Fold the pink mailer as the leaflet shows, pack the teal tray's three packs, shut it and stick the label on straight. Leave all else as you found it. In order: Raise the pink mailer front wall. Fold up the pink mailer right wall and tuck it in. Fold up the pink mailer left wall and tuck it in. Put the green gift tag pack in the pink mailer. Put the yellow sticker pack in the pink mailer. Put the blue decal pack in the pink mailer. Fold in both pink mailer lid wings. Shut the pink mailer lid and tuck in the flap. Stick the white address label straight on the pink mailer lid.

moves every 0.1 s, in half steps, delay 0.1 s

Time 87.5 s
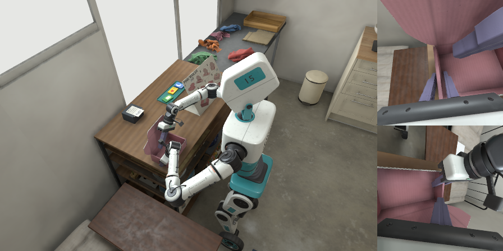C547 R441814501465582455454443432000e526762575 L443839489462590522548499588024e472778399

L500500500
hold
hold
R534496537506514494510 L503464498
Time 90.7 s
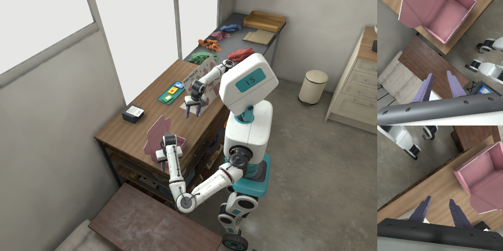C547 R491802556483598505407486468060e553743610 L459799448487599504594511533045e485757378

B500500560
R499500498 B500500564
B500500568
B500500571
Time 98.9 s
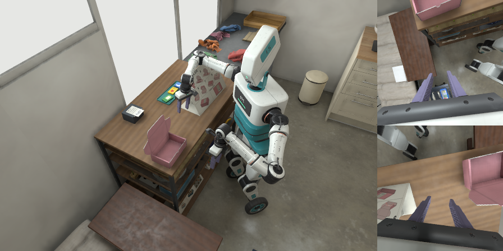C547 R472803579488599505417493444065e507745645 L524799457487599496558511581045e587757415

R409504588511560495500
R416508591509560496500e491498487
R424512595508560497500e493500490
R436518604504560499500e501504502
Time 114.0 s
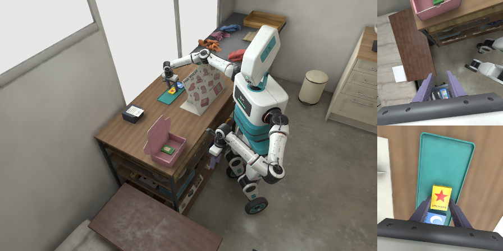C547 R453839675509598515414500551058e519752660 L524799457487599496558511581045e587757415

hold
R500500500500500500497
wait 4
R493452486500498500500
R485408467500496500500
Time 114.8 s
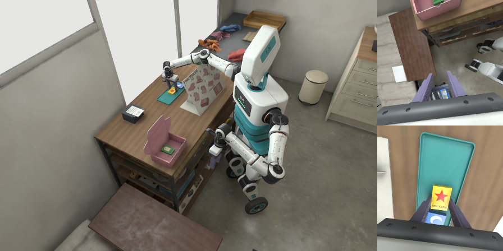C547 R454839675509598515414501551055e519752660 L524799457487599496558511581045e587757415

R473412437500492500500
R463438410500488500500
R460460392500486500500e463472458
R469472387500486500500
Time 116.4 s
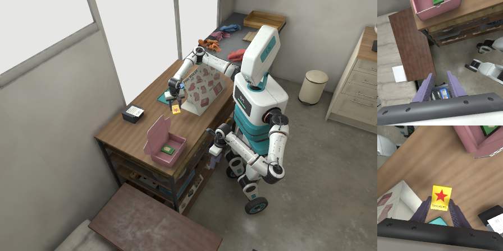C547 R467813585493598517406499466055e506734639 L524799457487599496558511581045e587757415

R571494404499450498500
R552498397499452498500
R510504391499458498500
R472508387499466498500
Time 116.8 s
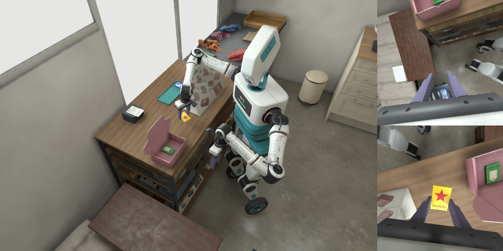C547 R478813566488598514422500437055e503732631 L524799457487599496558511581045e587757415

R449512390499472498500
R439514392499476498500e483514394
R436512394498476501500
R434514395498476501500
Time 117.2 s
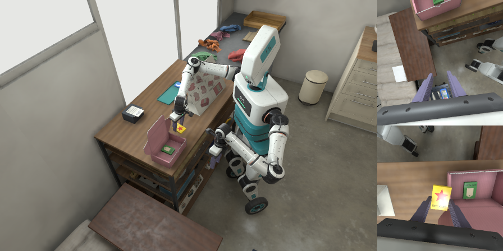C547 R465816539487598511439501421055e497735601 L524799457487599496558511581045e587757415

R434522402498478501500
R435534411498482501500
R442554437498488504500
R454572466
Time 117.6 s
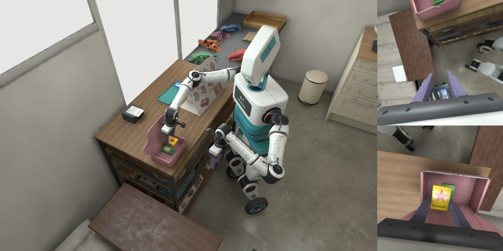C547 R453822521487599509450501413055e498743582 L524799457487599496558511581045e587757415

R469570489
R483556499499500503511
R491530501
R497510502
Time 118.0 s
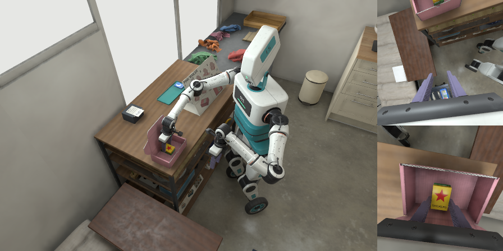C547 R448836518485598509451500413057e501755572 L524799457487599496558511581045e587757415

hold
hold
hold
hold
R504448502
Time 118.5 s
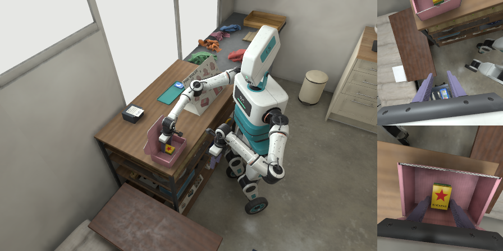C547 R448836518485598508451500413066e501755573 L524799457487599496558511581045e587757415

R510402508500502500500
R526408536500508500500
R541438566501514497503
R549460590499520498500
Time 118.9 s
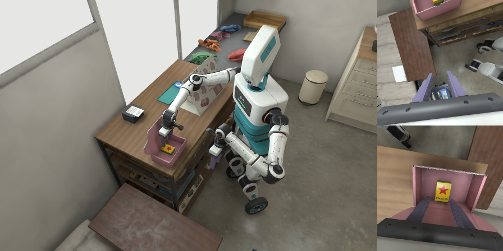C547 R451821521484598509449500414066e498744580 L524799457487599496558511581045e587757415

R557476601500522500500e492454613
R560484606502524499500
R560484606501524497500
R560484606501524497500
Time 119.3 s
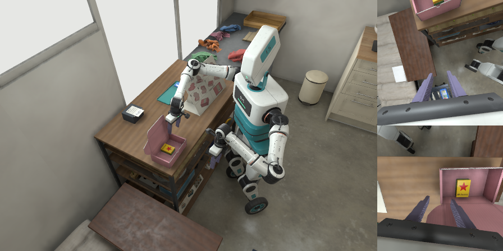C547 R463814542485598511436499423069e497734605 L524799457487599496558511581045e587757415

R557486609502526496500
R530488612502532496500
R498492614501540497500
R464496610501546497500e527504566
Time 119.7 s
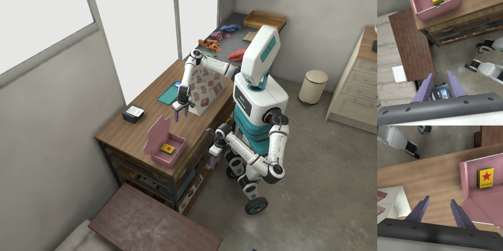C547 R473810569489598513420499441069e504732633 L524799457487599496558511581045e587757415

R440500602502550499500
R429500596502550499500
R426502596502550499500
R426502596502550499500
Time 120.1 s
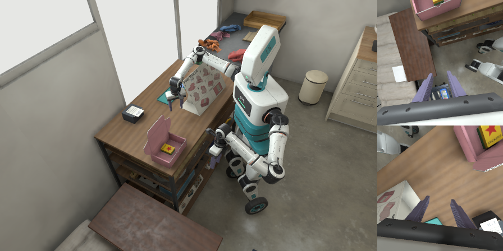C547 R462809589495599516405500470069e507734640 L524799457487599496558511581045e587757415

R428500595503550501503
R432500597501548502500
R440502602501546502507e495506496
R466506608501540502500
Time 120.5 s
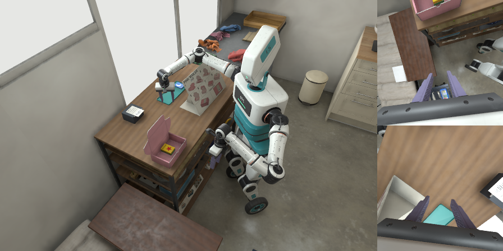C547 R445810613503599516401501512069e506737641 L524799457487599496558511581045e587757415

R495508613502532503505
R519512617504526502500
R529512615501522502505
R534512614500520500500
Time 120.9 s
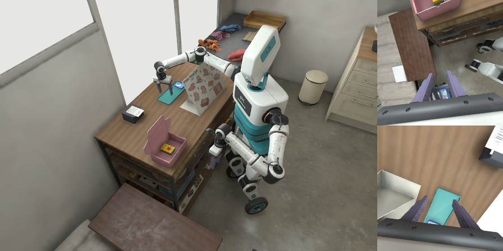C547 R444811635506598516406500534080e511739649 L524799457487599496558511580045e587757415

R536512613500520500505
R536514613502518499500
R536514613502518499500
R541520610501516502500
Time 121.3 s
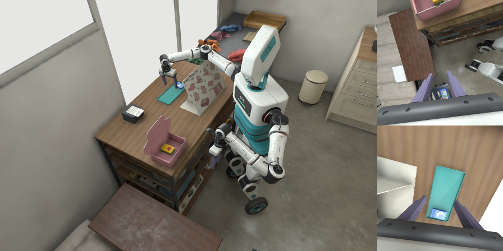C547 R453815663509599515413501549090e523745663 L524799457487599496558511581045e587757415

R546528606501510502500
R548536595502506499500
R548538584
R534528556
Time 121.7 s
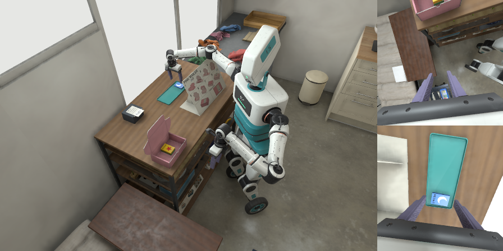C547 R462820683510599514417500556090e531749669 L524799457487599496558511581045e587757415

R519514528
R507504510
hold
R498500501
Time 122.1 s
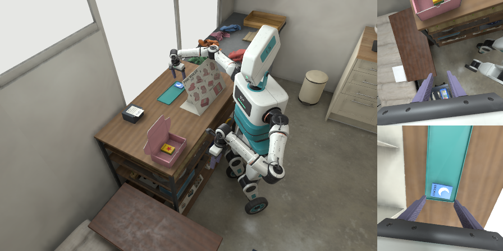C547 R467824692510598514417500556090e535751671 L524799457487599496558511581045e587757415

hold
R500502500
R500524500500502500500
R498550501500506500500
R497554499500506500500
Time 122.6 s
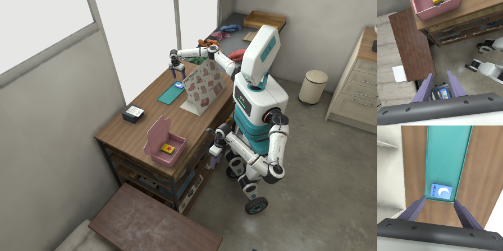C547 R467827692510598515417500556090e534751671 L524799457487599496558511581045e587757415

R497546499
R500536500
R500530500
R500518500
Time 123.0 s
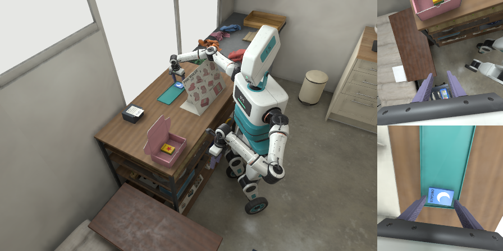C547 R467838692511598514419500558090e531753669 L524799457487599496558511581045e587757415

R500506500
hold
R500500500500500500497
R500500500
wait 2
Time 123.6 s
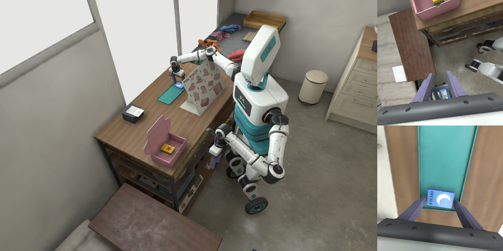C547 R467839692511598514419500558090e531753669 L524799457487599496558511581045e587757415

hold
R500500500500500500497
hold
R500500500500500500497
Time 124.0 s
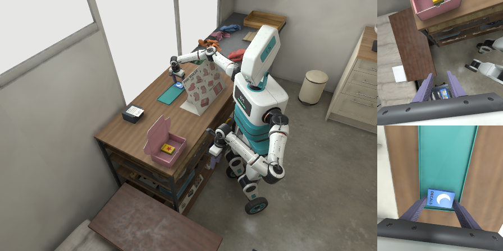C547 R467839692510598514419500558084e531753669 L524799457487599496558511581045e587757415

hold
R500500500500500500497
hold
R500500500500500500497
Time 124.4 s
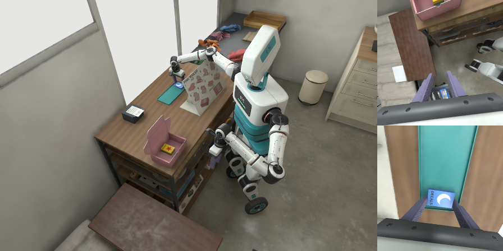C547 R467839692510598514419500558080e531753669 L524799457487599496558511581045e587757415

hold
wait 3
R494454487
R486412471500496500500
R473414441500492500500
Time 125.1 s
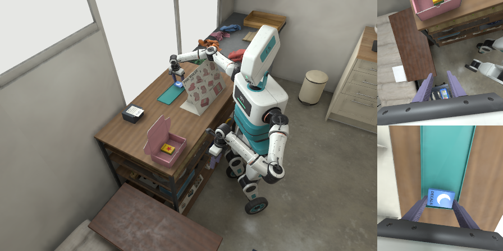C547 R466833690510598514418500558079e532752670 L523799457487599496558511581045e587757415

R461440415500490500500
R456460400500486500500
R459472393500484500500e461476470
R462482391500484500500
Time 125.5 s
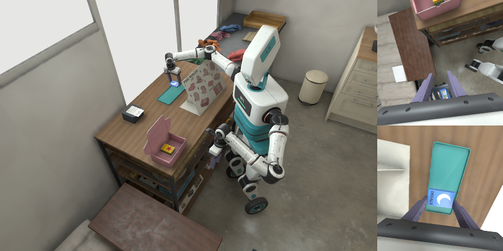C547 R457820668508598516413500549079e526747665 L524799457487599496558511581045e587757415

R462488391499486498500
R464494390499484498500
R463494388498484501500
R463492388498484501500
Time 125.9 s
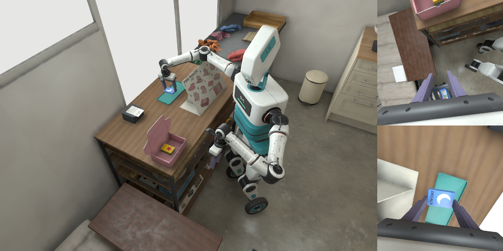C547 R449818647507598517408500539079e518744658 L523799457487599496558511581045e587757415

R466492389500484500500
R473492389500480500500e460484438
R486492387498476501500
R516492394498468501500
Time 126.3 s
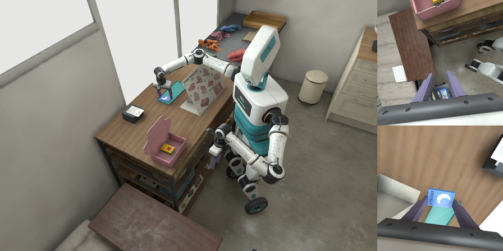C547 R442816619504598517403500523079e506741642 L524799457487599496558511581045e587757415

R547492400498458501500
R567492409500454500500
R576492415499452498500
R578494415499452498500e503486501
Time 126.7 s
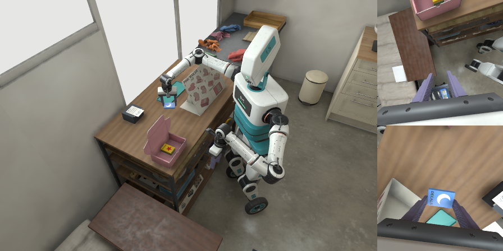C547 R456814598498598518401500489079e506739642 L524799457487599496558511581045e587757415

R578492418499452498500e499482491
R578492415499452498500e494482480
R576494412499452498500
R563496406499454498500
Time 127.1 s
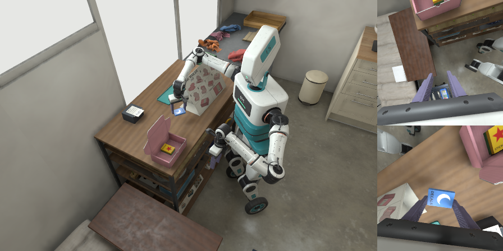C547 R471813581492598516409500458079e506736639 L524799457487599496558511581045e587757415

R541500399499456498500
R503504395499462498500
R469508394499470498500
R448512395499474498500
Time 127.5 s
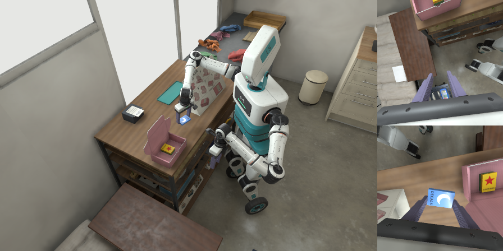C547 R476813559488598513427500432079e500734625 L524799457487599496558511581045e587757415

R440512398498476501500e484512398
R439512399498478501500e492514400
R437512400498478501500
R434520402498478501500
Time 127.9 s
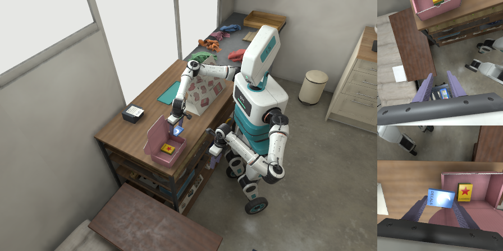C547 R463816536487599511440501420079e496737602 L524799457487599496558511581045e587757415

R434528410499480503500
R441546436499486503500
R453560464
R468558488
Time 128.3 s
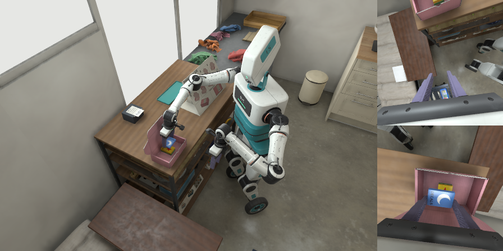C547 R450826518486599509451501413079e500750575 L524799457487599496558511581045e587757415

R484546498498500504511
R492526503
hold
hold
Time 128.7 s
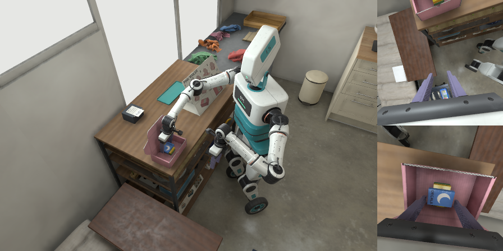C547 R448832518485598508451500413090e500753573 L524799457487599496558511581045e587757415

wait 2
R500500500
Re502514499
Re500524500
Re499530503
